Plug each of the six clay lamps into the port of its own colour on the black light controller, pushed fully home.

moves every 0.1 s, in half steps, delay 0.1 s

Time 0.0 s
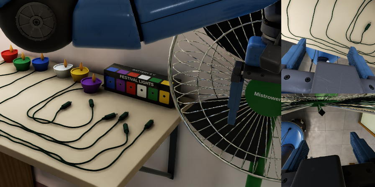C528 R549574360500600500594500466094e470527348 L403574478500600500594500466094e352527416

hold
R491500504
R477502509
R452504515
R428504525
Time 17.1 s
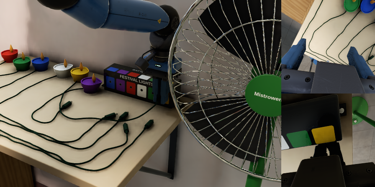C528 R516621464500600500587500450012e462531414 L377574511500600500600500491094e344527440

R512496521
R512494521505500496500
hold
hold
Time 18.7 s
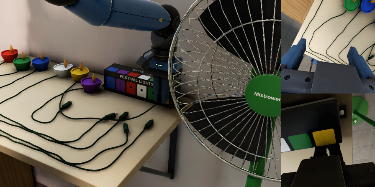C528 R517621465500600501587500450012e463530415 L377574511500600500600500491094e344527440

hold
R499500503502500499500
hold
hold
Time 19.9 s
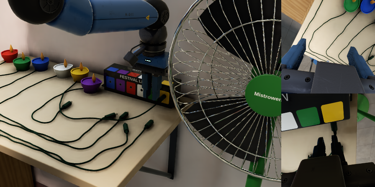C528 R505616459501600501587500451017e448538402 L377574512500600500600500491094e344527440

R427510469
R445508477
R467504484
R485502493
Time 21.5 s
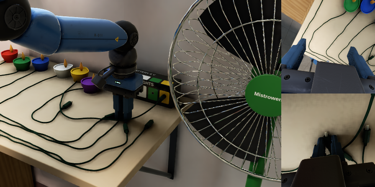C528 R490628452500600500587500451017e440541396 L377574512500600500600500491094e344527440

R500500500
R500500500
hold
hold
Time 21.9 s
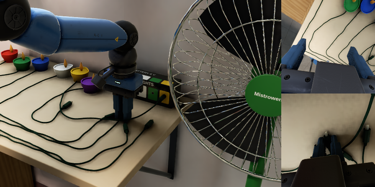C528 R490628452500600500587500451012e440541396 L377574512500600500600500491094e344527440

hold
R500496500
R500484500
R497470503
R486460516
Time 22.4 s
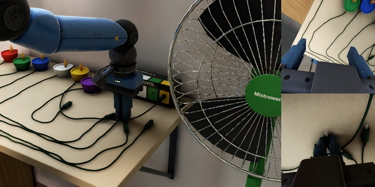C528 R490625452500600500587500451012e439541395 L377574512500600500600500491094e344527440

R474458533502500499500
R460470555
R448486574502500499500
R442494581504500499500
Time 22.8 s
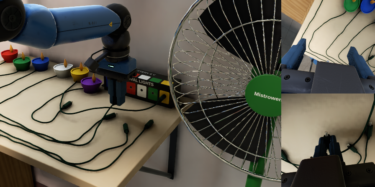C528 R483618461501600501587499451012e439541398 L377574511500600500600500491094e344527440

R446498579
R462504571504500501500
R479508561
R497512544502500499500
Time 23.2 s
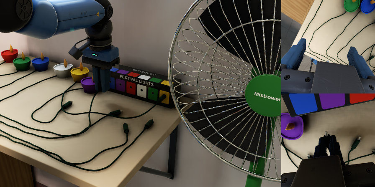C528 R473618478502600503587500451012e440538407 L377574512500600500600500491094e344527440

R508514529
R507508514
hold
hold
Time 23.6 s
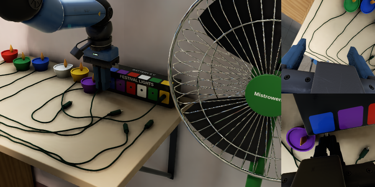C528 R474621484502600503587500450012e442537412 L378574512500600500600500491094e344527440

hold
R503498503499500503500
R507496508497500503500
R509496512496500501500
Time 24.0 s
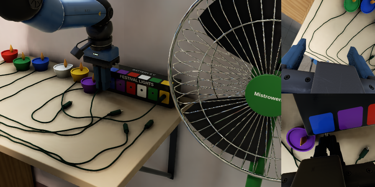C528 R474620484501600503587500450012e443536414 L377574512500600500600500491094e344527440

R509498512
R506498511
R506498511
R506498511
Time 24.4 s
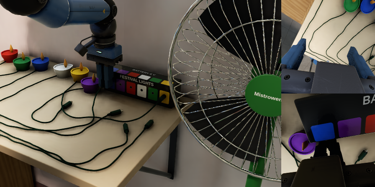C528 R475620486501600501587500450012e445535417 L377574512500600500600500491094e344527440

hold
hold
hold
R501500504
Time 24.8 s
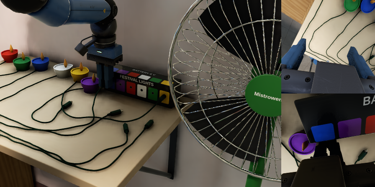C528 R475620486500600500587500450012e445534417 L377574511500600500600500491094e344527440

R499502498
R500502500
R501502504
R505502507
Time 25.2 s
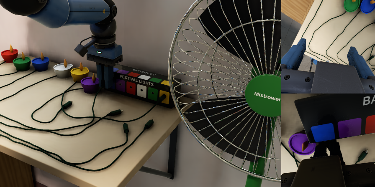C528 R475620486501600502587500450012e444535416 L377574512500600500600500491094e344527440

R506500511
R506500511
hold
hold
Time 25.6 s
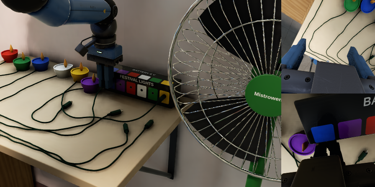C528 R475621486500600501587500450012e445534418 L377574511500600500600500491094e344527440

R505498509
R505496509
R506496511
R507496512
R507496514
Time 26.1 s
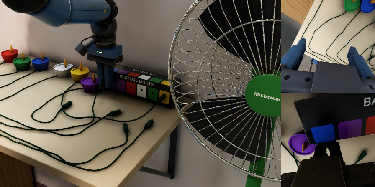C528 R476620486500600500587500451012e445534418 L377574511500600500600500491094e344527440

hold
hold
R507498512508500497500
R507498512509500495500
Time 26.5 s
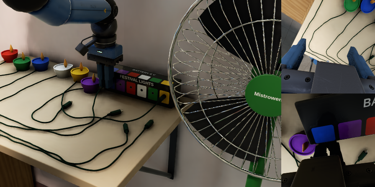C528 R476620486500600501587500451012e445534417 L377574511500600500600500491094e344527440

R511496517507500495500
R513494523508500497500
R516494526
R517494530507500495500
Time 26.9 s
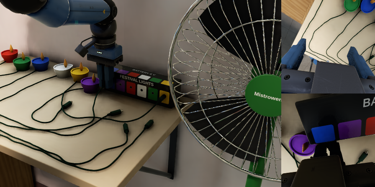C528 R476621487501600503587501451012e445534417 L377574511500600500600500491094e344527440

R517492530
hold
hold
R519492534511500494500
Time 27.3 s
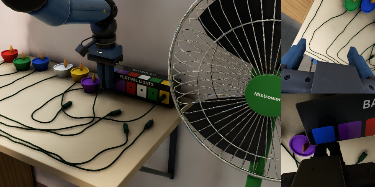C528 R476621487501600502587500451012e445534418 L377574511500600500600500491094e344527440

R522492537
hold
hold
hold
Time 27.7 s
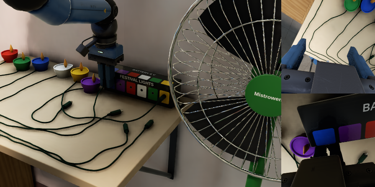C528 R476621488502600503587500451012e445534419 L377574511500600500600500491094e344527440

R509496514506500498500
R500498500502500499510
R499500496502502499509
hold
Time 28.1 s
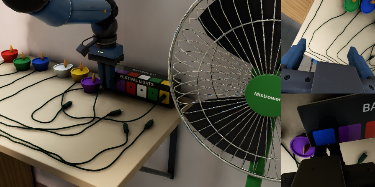C528 R476621488501600503587500451012e445535417 L378574512500600500600500491094e344527440

R499500498502500499500
hold
hold
R499498498
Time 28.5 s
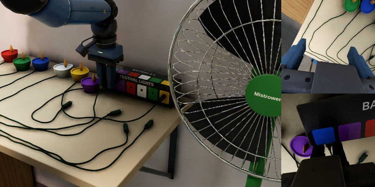C528 R476621487501600503587500451021e445535417 L377574512500600500600500491094e344527440

R499484496
R492472490
R470476475
R446486458498500501500
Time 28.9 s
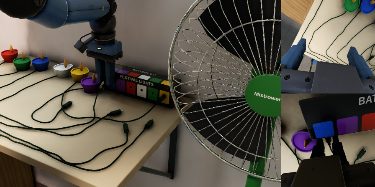C528 R473616484501600503587500451021e442537411 L378574512500600500600500491094e344527440

R430496447496502501500
R422506443
R421510441496502501500
R427510445
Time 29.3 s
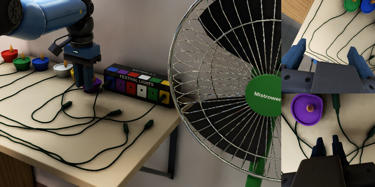C528 R457617472501600501586500449021e434541397 L377574512500600500600500491094e344527440

R445508458499500503500
R463506473
R483502487
hold
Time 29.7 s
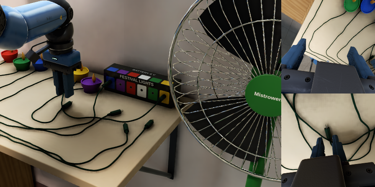C528 R448618465500600500586500449021e431542389 L377574512500600500600500491094e344527440

hold
hold
hold
R506500511500498500500
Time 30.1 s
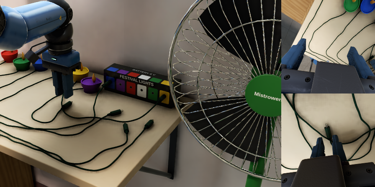C528 R448618465500600500586500449021e431542389 L377574512500600500600500491094e344527440

R513504523500494500500
R516516526500492500500
R514528522500494500500
R509536512
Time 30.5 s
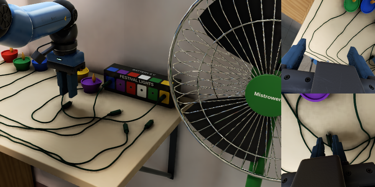C528 R451622470500600500588500453021e433541396 L377574512500600500600500491094e344527440

R500536500500498500500
R493524486
R487508477
R487502475
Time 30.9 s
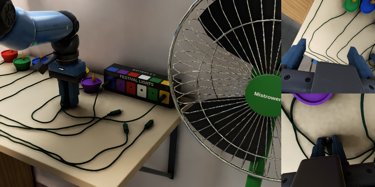C528 R450627468500600500589500454021e433541395 L377574512500600500600500491094e344527440

R490500478
R493498488
hold
R500500500
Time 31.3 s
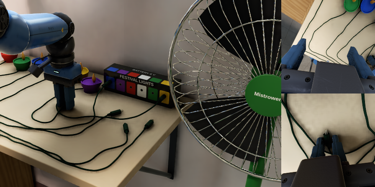C528 R448627465500600500589500454021e432542392 L377574512500600500600500491094e344527440

R500500500500500500479
hold
hold
hold
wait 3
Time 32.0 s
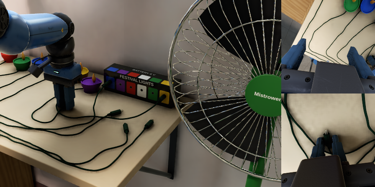C528 R448627465500600500589500454015e432542392 L377574512500600500600500491094e344527440

hold
hold
hold
R500484500
R503468501
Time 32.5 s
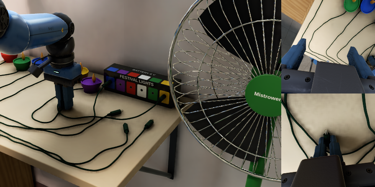C528 R448626465500600500589500454012e432542391 L377574512500600500600500491094e344527440

R518458504
R539458509500502500500
R567472516502504499500
R588488521
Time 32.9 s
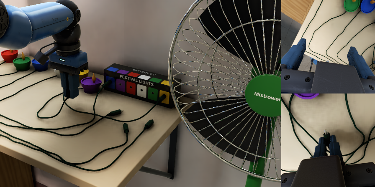C528 R457618468500600501588501453012e433542393 L377574512500600500600500491094e344527440

R595494523501504497500
R592496526503504497500
R574502529
R553510528501502497500
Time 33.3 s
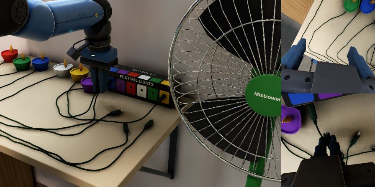C528 R476617473500600503587501451012e440539403 L378574512500600500600500491094e344527440

R533514526
R519512523
R509506514
hold
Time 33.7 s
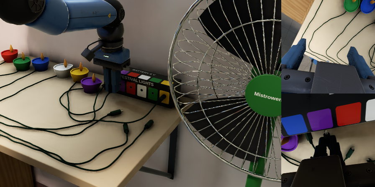C528 R482620478501600503587500450012e444537410 L377574512500600500600500491094e344527440

hold
hold
hold
R502500506
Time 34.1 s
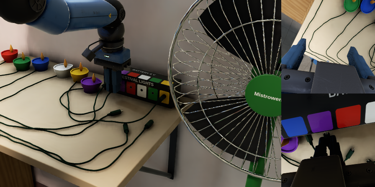C528 R482620478502600503587500450012e444537410 L377574512500600500600500491094e344527440

R505500513
R507500514
R507498514
R507498512502500499500
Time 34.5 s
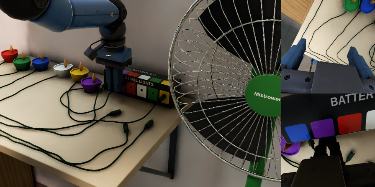C528 R483620481501600502587500450012e446536413 L377574512500600500600500491094e344527440

R509496514
R510496516
hold
hold
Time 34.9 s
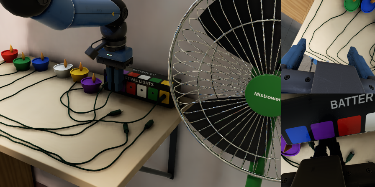C528 R483620481501600502587500450012e446535414 L377574511500600500600500491094e344527440

hold
R509498518506500498500
R512496521
R513496525507500495500
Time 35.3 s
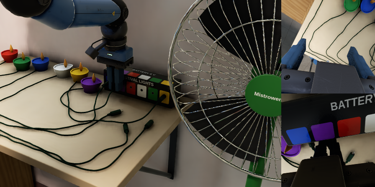C528 R483620481501600502587501450012e447535415 L377574511500600500600500491094e344527440

R517494530509500495500
R519494536
R522492537509500495500
R519492534
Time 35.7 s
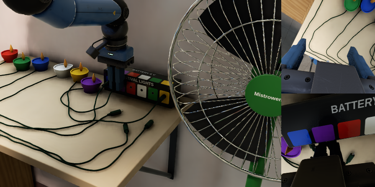C528 R484620482501600502587500450012e448534416 L377574511500600500600500491094e344527440

hold
hold
R509496514506500498500
R500500500502500499512
R499500496
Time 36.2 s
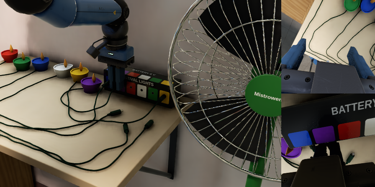C528 R484620482501600502587500450012e447535415 L377574511500600500600500491094e344527440

hold
hold
R497496497
R495484493
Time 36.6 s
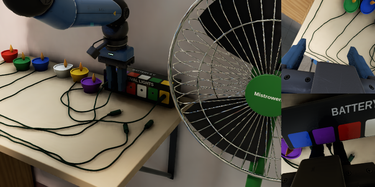C528 R484620482501600503587500450024e447535414 L378574512500600500600500491094e344527440

R498474488500498500500
R504476469498488501500
R507482449498480501500
R510494433498474501500
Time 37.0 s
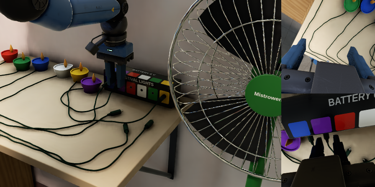C528 R484615477501600502590500456024e444538407 L377574512500600500600500491094e344527440

R513502425498468501500
R516506422498468501500
R515508422498468501500
R515508422497468499500
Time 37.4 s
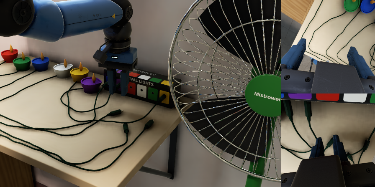C528 R487616460500600502598501478024e439541396 L377574511500600500600500491094e344527440

R515508422497468499500
R515508424498468501500
R514506427498468501500
R511504443499476498500
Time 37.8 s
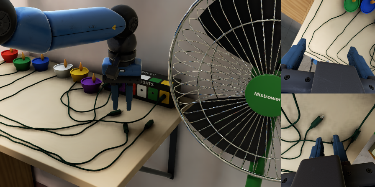C528 R490617443499600501600501503024e434542388 L377574512500600500600500491094e344527440

R507504461499484498500
R504502482
R501500496498498501500
hold
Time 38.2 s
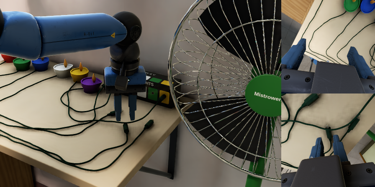C528 R492618436500600501599500513024e432542386 L377574512500600500600500491094e344527440

hold
R500512500
R502524499500498500500
R502530499
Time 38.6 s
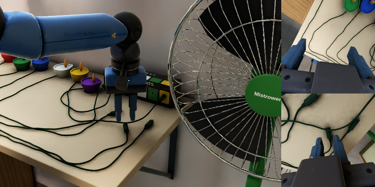C528 R492620436499600500599501514024e433542387 L377574512500600500600500491094e344527440

R503532501500498500500
R501528502
R500522500
hold
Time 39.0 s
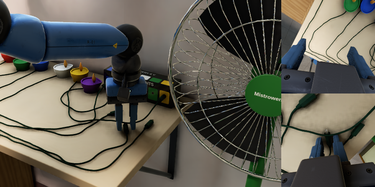C528 R492627436499600500599501515024e435542388 L378574512500600500600500491094e344527440

R500502500
hold
R500500500500500500476
hold
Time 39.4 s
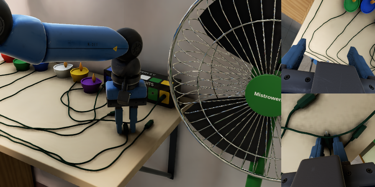C528 R492628436500600500599501515024e435542388 L377574512500600500600500491094e344527440

hold
hold
hold
hold
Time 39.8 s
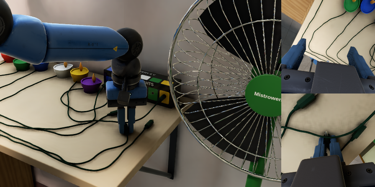C528 R492628436499600500599501515012e435542388 L377574512500600500600500491094e344527440

R500490500
R500474500
R502464506502504499500
R505462515502510499500
